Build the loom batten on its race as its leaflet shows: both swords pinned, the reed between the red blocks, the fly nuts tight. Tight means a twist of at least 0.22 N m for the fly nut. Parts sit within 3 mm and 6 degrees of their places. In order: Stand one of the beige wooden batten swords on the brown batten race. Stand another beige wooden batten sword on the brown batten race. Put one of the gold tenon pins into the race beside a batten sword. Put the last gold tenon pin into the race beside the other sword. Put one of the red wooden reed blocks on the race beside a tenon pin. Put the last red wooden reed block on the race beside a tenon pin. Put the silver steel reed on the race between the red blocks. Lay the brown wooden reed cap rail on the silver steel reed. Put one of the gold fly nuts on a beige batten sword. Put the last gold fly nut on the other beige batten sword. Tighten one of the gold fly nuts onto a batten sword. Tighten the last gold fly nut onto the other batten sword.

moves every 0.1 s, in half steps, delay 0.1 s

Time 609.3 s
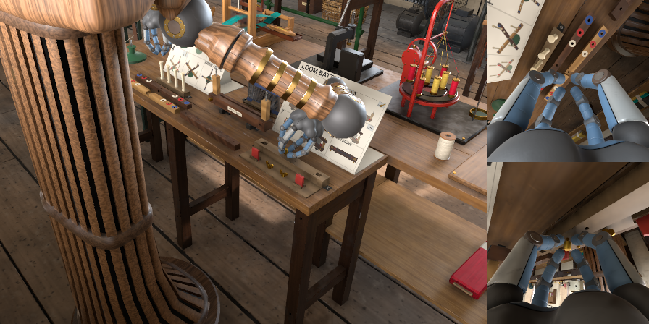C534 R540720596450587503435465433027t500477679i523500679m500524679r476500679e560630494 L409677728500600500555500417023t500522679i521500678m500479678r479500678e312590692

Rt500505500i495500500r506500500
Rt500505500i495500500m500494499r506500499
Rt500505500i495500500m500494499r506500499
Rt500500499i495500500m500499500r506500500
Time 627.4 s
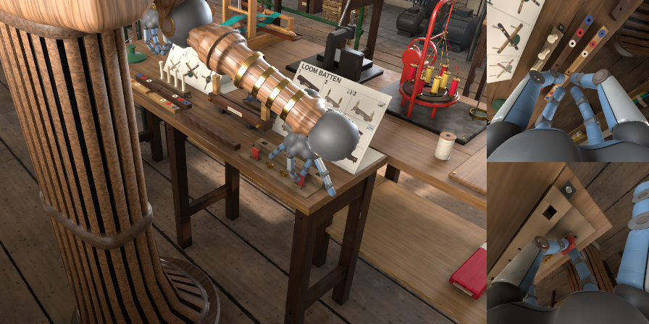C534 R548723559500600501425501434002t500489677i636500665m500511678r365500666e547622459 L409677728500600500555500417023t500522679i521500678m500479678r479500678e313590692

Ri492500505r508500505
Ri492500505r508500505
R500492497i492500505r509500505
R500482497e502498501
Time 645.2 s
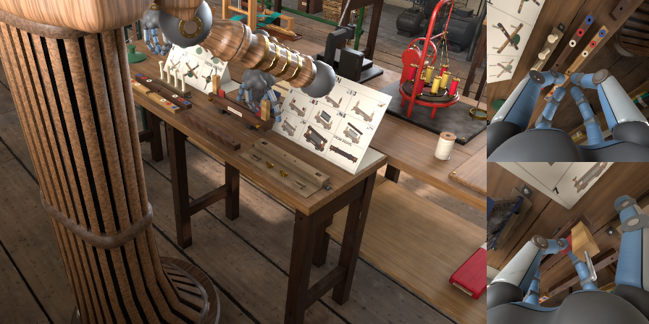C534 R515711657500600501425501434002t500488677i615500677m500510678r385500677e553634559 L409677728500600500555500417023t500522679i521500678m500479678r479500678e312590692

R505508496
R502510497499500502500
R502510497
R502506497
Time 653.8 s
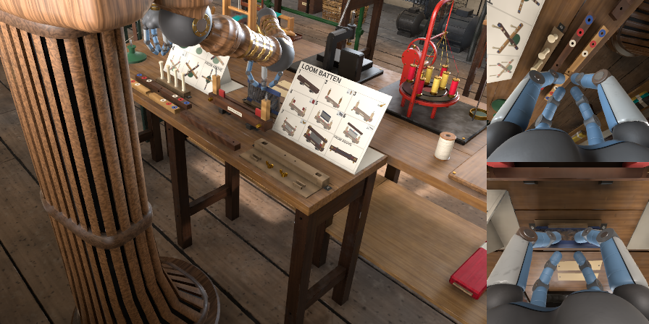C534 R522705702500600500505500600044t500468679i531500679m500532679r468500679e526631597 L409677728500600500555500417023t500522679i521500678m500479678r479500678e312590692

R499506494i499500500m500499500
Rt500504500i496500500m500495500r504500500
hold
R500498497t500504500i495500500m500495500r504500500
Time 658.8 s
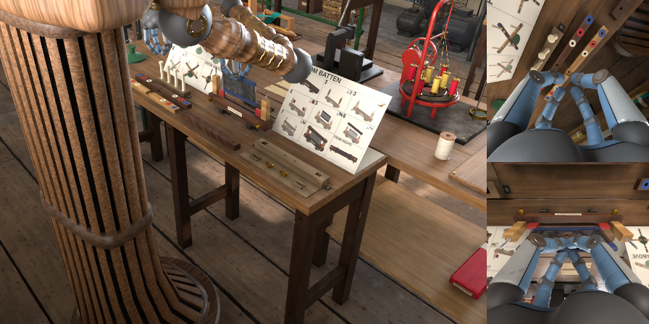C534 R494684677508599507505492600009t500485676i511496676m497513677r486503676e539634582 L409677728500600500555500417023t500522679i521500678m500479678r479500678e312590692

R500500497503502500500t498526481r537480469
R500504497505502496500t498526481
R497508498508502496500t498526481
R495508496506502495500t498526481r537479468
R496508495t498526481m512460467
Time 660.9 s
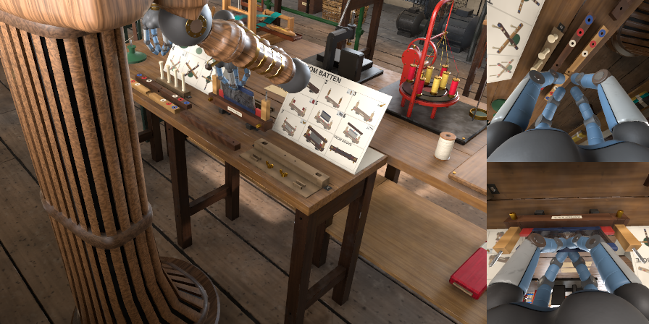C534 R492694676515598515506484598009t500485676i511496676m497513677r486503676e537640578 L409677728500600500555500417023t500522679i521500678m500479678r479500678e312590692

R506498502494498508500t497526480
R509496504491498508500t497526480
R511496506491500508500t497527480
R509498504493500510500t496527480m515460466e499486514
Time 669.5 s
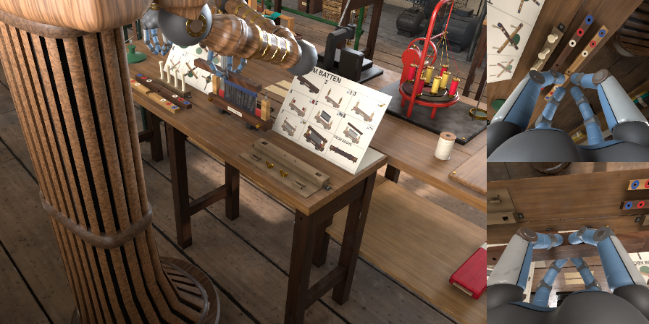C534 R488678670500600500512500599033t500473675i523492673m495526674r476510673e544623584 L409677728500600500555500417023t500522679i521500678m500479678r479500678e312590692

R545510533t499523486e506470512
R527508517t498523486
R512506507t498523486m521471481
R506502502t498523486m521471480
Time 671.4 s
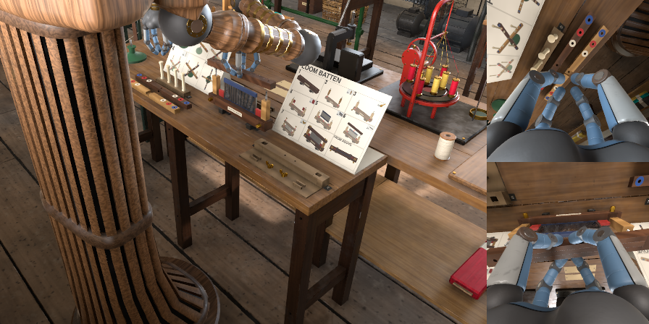C534 R497682678499600500514500599033t500473674i524491673m496526674r476511673e544621585 L409677728500600500555500417023t500522679i521500678m500479678r479500678e312590692

R501508496500508503500t498523485
R501508496499506502500t498523485
R500508497t498523485
R500510497t498523485m525471479
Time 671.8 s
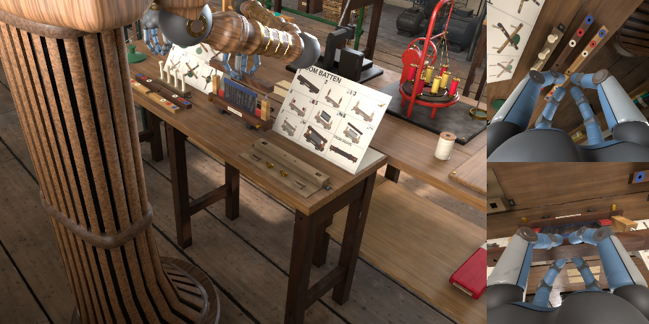C534 R497684678498600499519501598033t500473674i524491673m496526674r476511673e544622584 L409677728500600500555500417023t500522679i521500678m500479678r479500678e312590692

R500508497t498523485
R501508496t498523485
R501508496t498523485
R501510496t498523485
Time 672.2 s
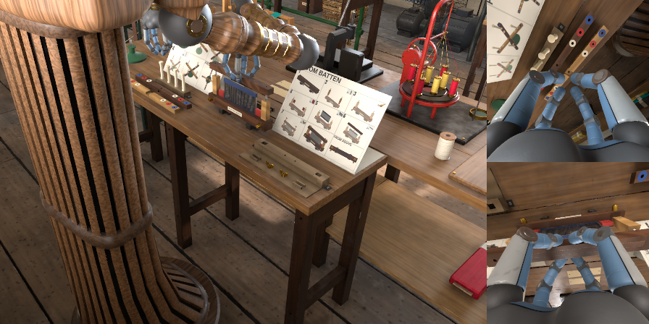C534 R497686678498600499519501598033t500473674i524491673m496526674r476511673e543623584 L409677728500600500555500417023t500522679i521500678m500479678r479500678e312590692

R500508497t498523485
R500508497t498524485
R500508497t498524485
R501510496t498524485
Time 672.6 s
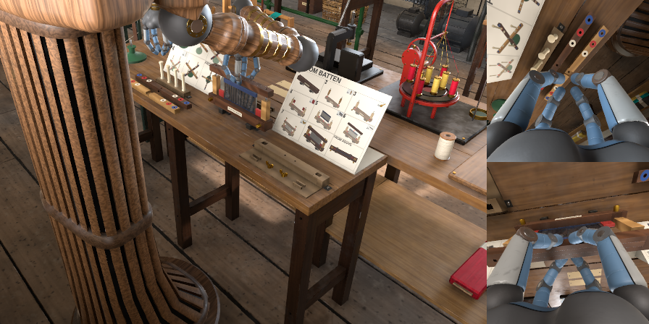C534 R497689678498600499519501598033t500473675i524491673m496526674r476511673e543625584 L409677728500600500555500417023t500522679i521500678m500479678r479500678e312590692

R501508496t497524485
R500508497t497524484
R500508497t497524484i472529480e498498503
R500510497t497524484
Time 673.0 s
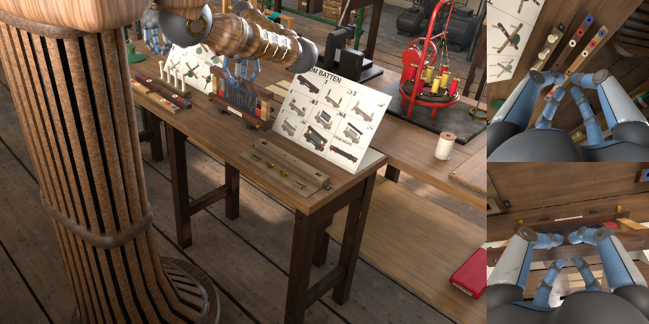C534 R497692678498600499519501598033t500473674i524491673m496526674r476511673e542626584 L409677728500600500555500417023t500522679i521500678m500479678r479500678e312590692

R502508497t497524484
R501508496t497524484
R500506497t497524484
Rt497524484
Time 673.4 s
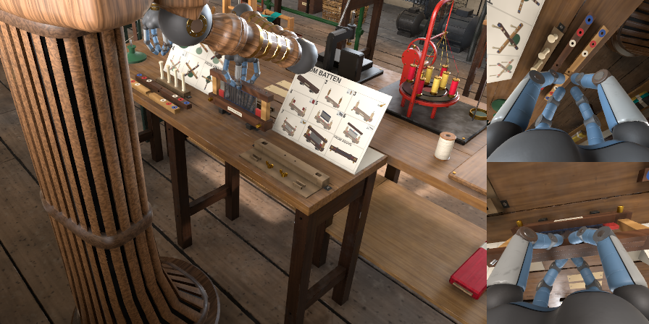C534 R497694678498600499519501598033t500473674i524491673m496526674r476511673e542627583 L409677728500600500555500417023t500522679i521500678m500479678r479500678e312590692

Rt497524484
Rt497524484
Rt497524484r527468480
Rt499514492i483517491m513481489r519486489
Rt500501499i498502499m501498499r502498499
Rt500499500i501500500m500501500r499500500
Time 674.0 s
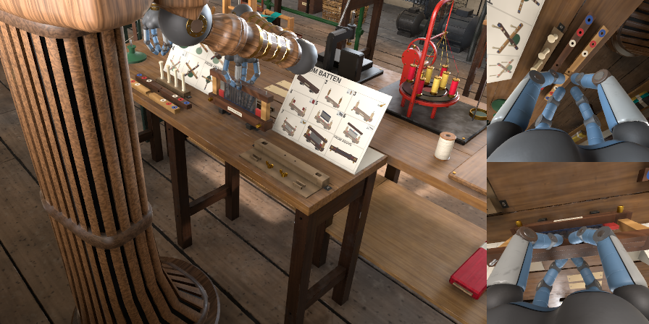C534 R497694678498600499519501598033t500473675i524491673m495526674r476511673e542627583 L409677728500600500555500417023t500522679i521500678m500479678r479500678e312590692

R501500496t500499500i501501500m501501500r499499500
Rt500499500i502501500m501502500r498499500
Rt500498500i503501500m501502500r498499500
Rt500491501i511504502m503509502r489496502
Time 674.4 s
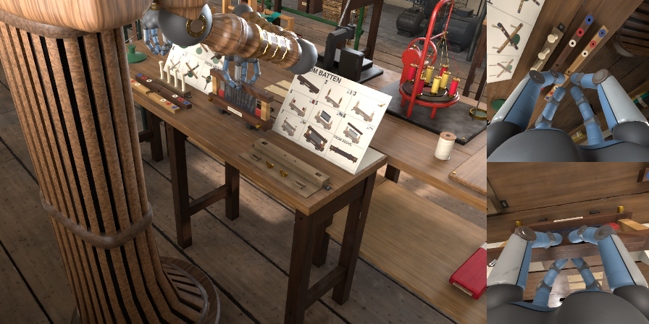C534 R497694678498600499519501598039t500470675i527490673m495529674r473512674e542627583 L409677728500600500555500417023t500522679i521500678m500479678r479500678e312590692

R500498497t500487503i516505504m505514504r484492504
Rt500490503i514508505m504511504r486490505
R500486497t500496502i507506503r493493503
R500464497t500499501
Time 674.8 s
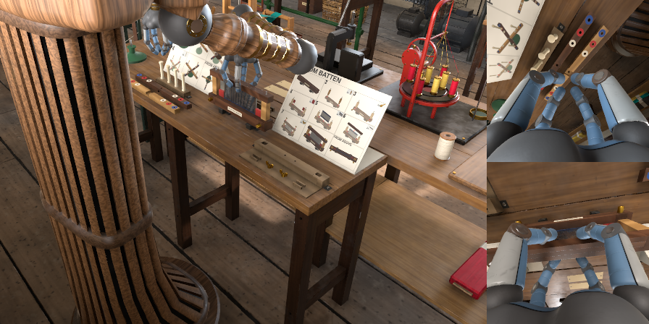C534 R497694678498600499519501598063t500458678i541497678m499541678r458503678e542627583 L409677728500600500555500417023t500522679i521500678m500479678r479500678e312590692

R501448488500496500500t500503501i497502501m501497501r504498501
R503444470500488500500t500509500i491501500m500491500r510499500e522474491
R506456442501476498500t500512500i489501500m500488500r512499500
R511478411501462498500t500506500i495500500m500495500r505500500
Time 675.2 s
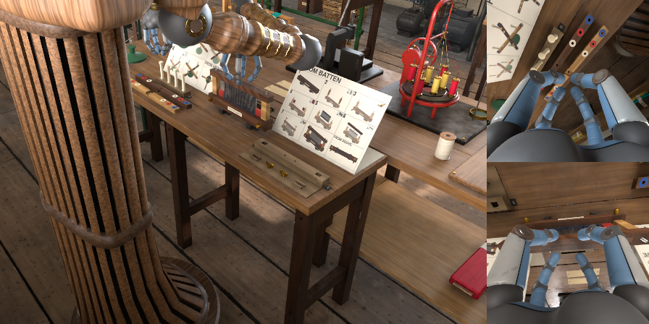C534 R497683672499600500510500600048t500466679i535500679m500534679r466500679e547622580 L409677728500600500555500417023t500522679i521500678m500479678r479500678e312590692

R513498388500450500500t500507497i489500496m500489495r512500495
R514506373500444500500t500501500i499500500m500498500r502500500e548504408
R515510369500440500500t500503501i497500501m500497501r503500501e547498403
R519514370497440500500t500499501i501500501m500501501r499500501e543496398
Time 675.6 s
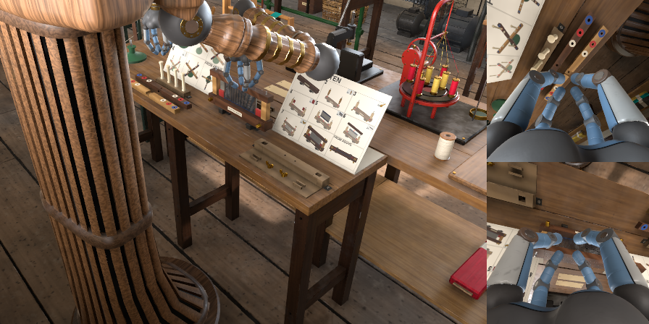C534 R500683647500600502469499595038t500471678i530500678m500529678r471500678e558623559 L409677728500600500555500417023t500522679i521500678m500479678r479500678e312590692

R522520372497440500500t500513494i481500491m500482491r519500491e538494394
R527526376497438500500t500501500i499500500m500499500r501500500e535488389
R535534379498438499500t500503499i495500498m500495498r505500498e529486383
R542542382497438500500t500508496i489500494m500489494r511500494e523478381
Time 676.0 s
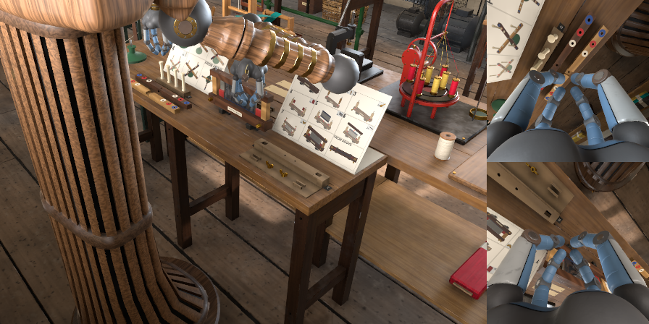C534 R505688623500600501434499575026t500476677i522500676m500521676r479500676e564622541 L409677728500600500555500417023t500522679i521500678m500479678r479500678e312590691

R549548387497440500500t500497502i505500503m500506503r494500503e518472381
R552552392497440500500e513464385
R551562401500442500500e506464395
R546574410500446500500
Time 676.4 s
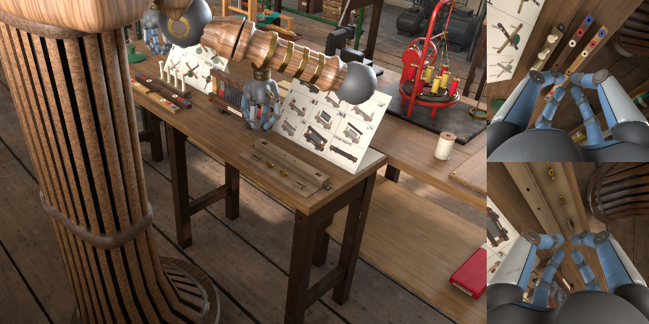C534 R516699600500600501408499538032t500474678i525500678m500525678r475500678e569616513 L409677728500600500555500417023t500522679i521500678m500479678r479500678e312590692

R538580428498456499500
R525580456498470499500
R514568478500480500500
R508548489500488500500
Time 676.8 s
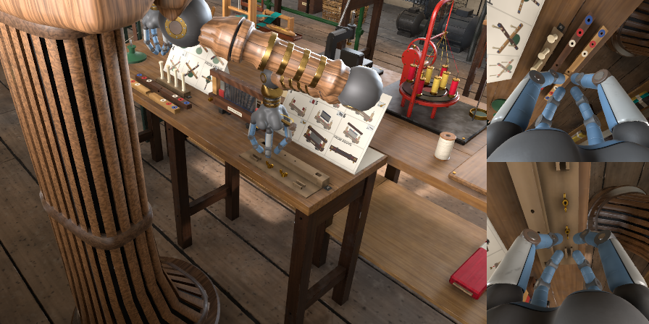C534 R523718587500600501400500508035t500473679i528500679m500528679r473500679e567614498 L409677728500600500555500417023t500522679i521500678m500479678r479500678e312590692

R505528494
R501514496500498500500
hold
R500500497
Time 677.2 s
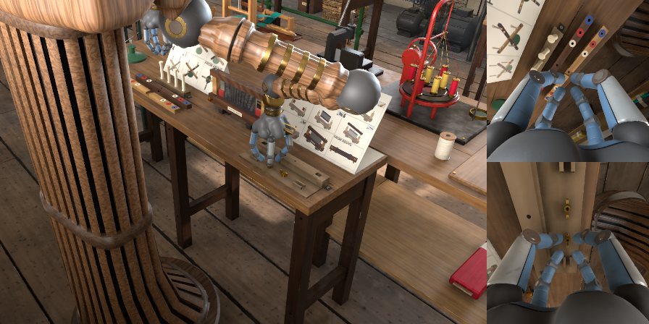C534 R524722586499600500400499505035t500473679i528500679m500528679r473500679e567615498 L409677728500600500555500417023t500522679i521500678m500479678r479500678e312590692

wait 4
R498500499
hold
R500500500
hold
hold
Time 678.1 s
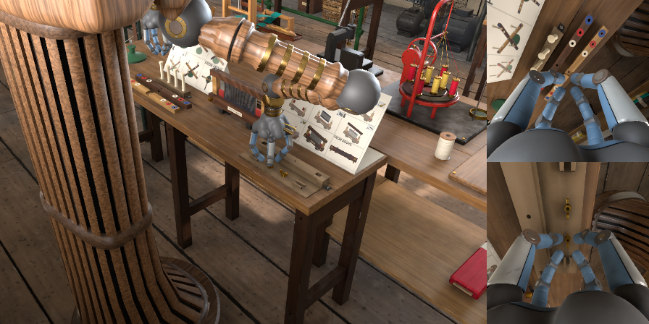C534 R524722586499600500400499506035t500473679i528500679m500528679r473500679e567615498 L409677728500600500555500417023t500522679i521500678m500479678r479500678e312590692

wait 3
R498516496500502500500
R498530496500504497500
R498532496
R500524497500502500500
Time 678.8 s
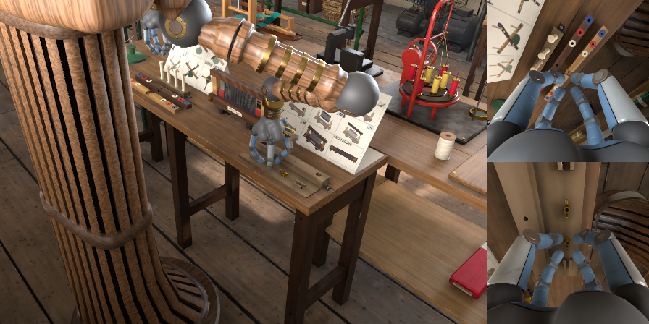C534 R524727586500600500400500507035t500473679i528500679m500528679r473500679e566618499 L409677728500600500555500417023t500522679i521500678m500479678r479500678e312590692

R500516497
R500508497t500503500i497500500m500497500r503500500
R500504497t500509500i492500500m500492500r508500500
Rt500512500i488500500m500488500r512500500
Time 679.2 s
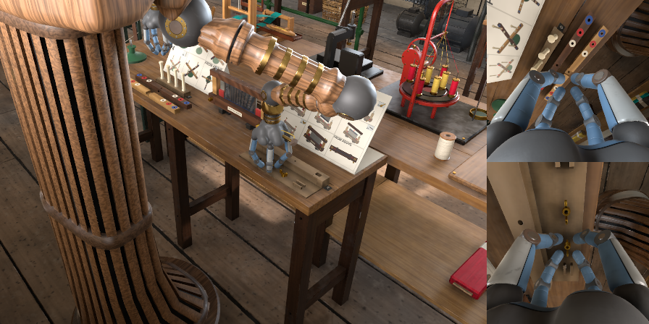C534 R524729586500600500400500508032t500474679i526500679m500526679r474500679e566619499 L409677728500600500555500417023t500522679i521500678m500479678r479500678e312590692

Rt500502499i497500499m500497499r503500499
Rt500505497i492500496m500492496r508500496
Rt500505498i492500497m500493497r508500497
R500502497i493500498r507500498
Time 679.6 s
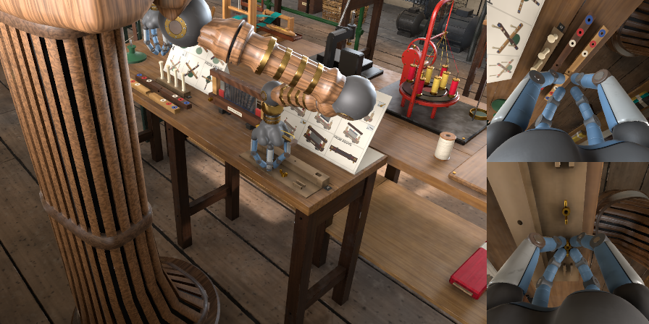C534 R524730586500600500400500508016t500482677i518500677m500518677r482500677e565620499 L409677728500600500555500417023t500522679i521500678m500479678r479500678e312590692

hold
Rm500495498
hold
hold
R498494499
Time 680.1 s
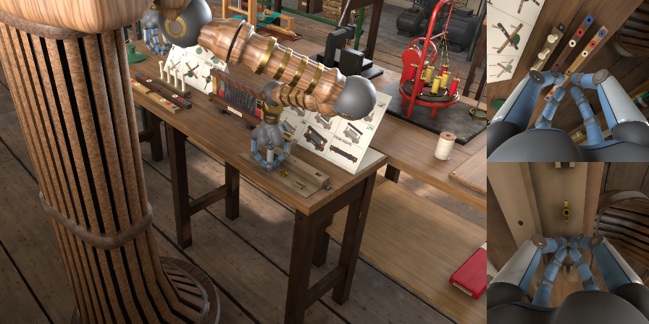C534 R524730586500600500400500508011t500485678i516500678m500516678r485500678e566619499 L409677728500600500555500417023t500522679i521500678m500479678r479500678e312590692

R498482499
R500464497
R498452499m500496498
R494442508500498500500
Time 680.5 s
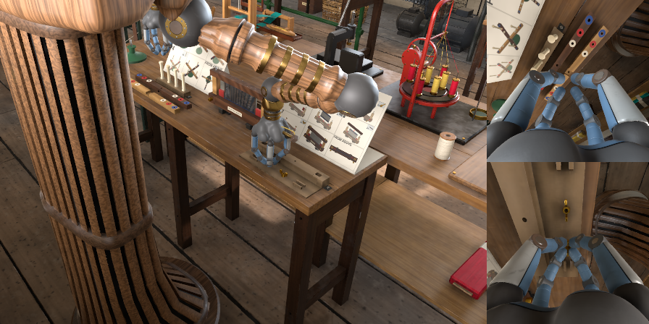C534 R524724586500600500400500508011t500485678i516500678m500516678r485500678e566617499 L409677728500600500555500417023t500522679i521500678m500479678r479500678e312590692

R486436522500494500500t500503498
R472436554500486500500
R457442582500478500500
R449444599500474500500
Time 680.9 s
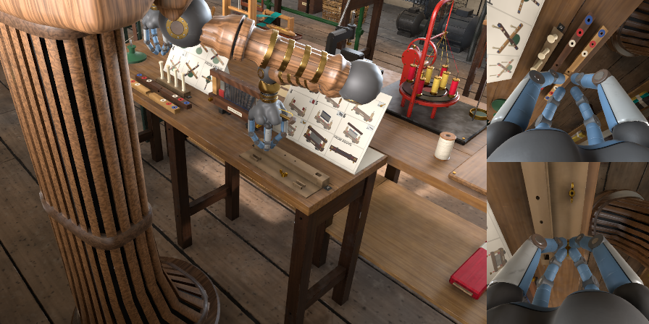C534 R519711595500600500400500500011t500485678i516500678m500516678r485500678e569612505 L409677728500600500555500417023t500522679i521500678m500479678r479500678e312590692

R447444602500474500500
R445442601500474500500
R445442601502474501500
R448442601502474501500
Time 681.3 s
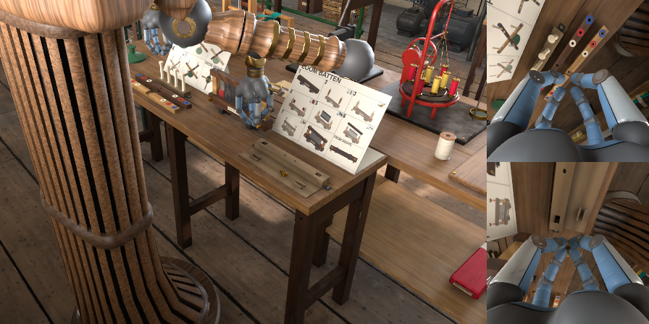C534 R506697620500600500402500478011t500485678i516500678m500516678r485500678e570607540 L409677728500600500555500417023t500522679i521500678m500479678r479500678e312590692

R448444601502476501500
R448446601503476500500e469472616
R448446601503476500500e464466613
R450452605500476500500e455472611
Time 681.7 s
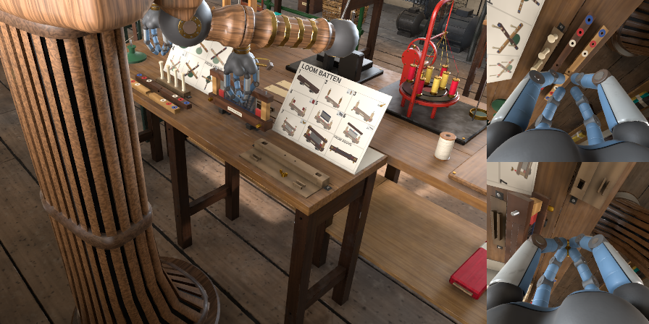C534 R495685643500600500408500460011t500485678i516500678m500516678r485500678e563601565 L409677728500600500555500417023t500522679i521500678m500479678r479500678e312590692

R450460608500478500500e446482607
R451468610503482500500e440484602
R451478613503486500500e432488599
R455488616502488501500e427496593
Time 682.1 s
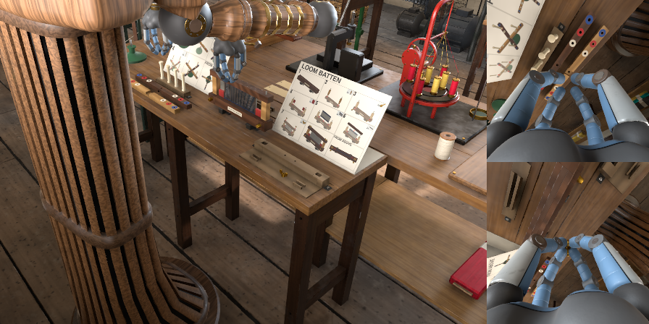C534 R485679665500600499414500448011t500485678i516500678m500516678r485500678e554597583 L409677728500600500555500417023t500522679i521500678m500479678r479500678e312590692

R458494618503488500500e423494587
R459498616504490501500e414498586
R459500614504492501500e409500580
R466504599504492498500
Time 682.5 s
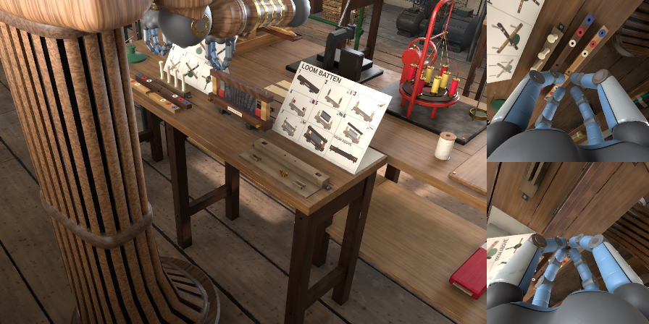C534 R475678691499600499419499441011t500485678i516500678m500516678r485500678e536596603 L409677728500600500555500417023t500522679i521500678m500479678r479500678e312590692

R475510578504490498500
R489514549504490498500
R499518524504490501500
R506516509504494501500
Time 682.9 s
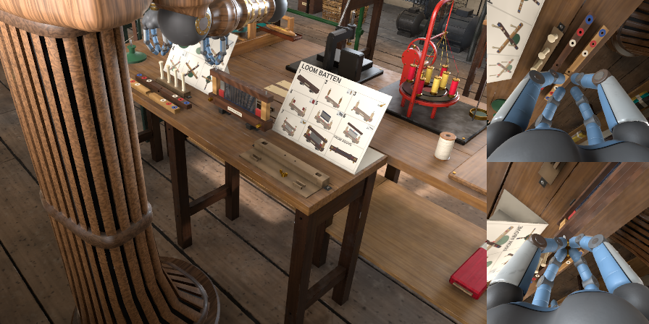C534 R469680707500600499424500435011t500485678i516500678m500516678r485500678e520596615 L409677728500600500555500417023t500522679i521500678m500479678r479500678e312590692

R506510502503496500500
hold
R500500497
hold
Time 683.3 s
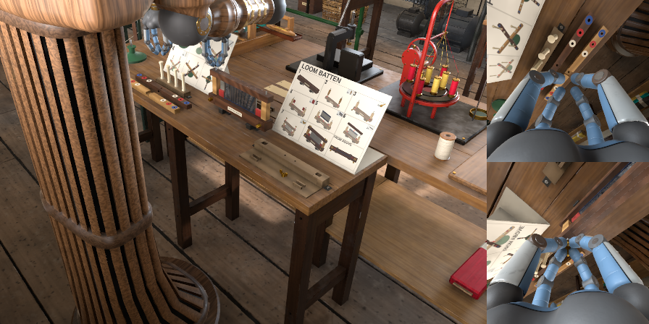C534 R470682708500600500426500433011t500485678i516500678m500516678r485500678e519598615 L409677728500600500555500417023t500522679i521500678m500479678r479500678e312590692

hold
hold
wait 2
R502498494
hold
